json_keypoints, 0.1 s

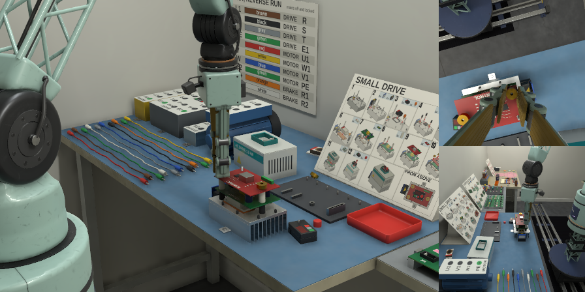R 612 258 141, 0 0 -100, 40 92 0, 23. Base. Camera -235 -977 734, 53 78 -34, 82 -57 -3
{"arm": {"points": [612.6, 258.4, 260.8, 603.8, 238.4, 140.9, 620.9, 278.1, 140.8]}, "base": [0.0, 0.0, 0.000]}

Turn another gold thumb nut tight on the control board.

{"arm": {"points": [612.9, 257.3, 260.8, 600.5, 244.3, 140.8, 624.7, 270.2, 140.8]}}
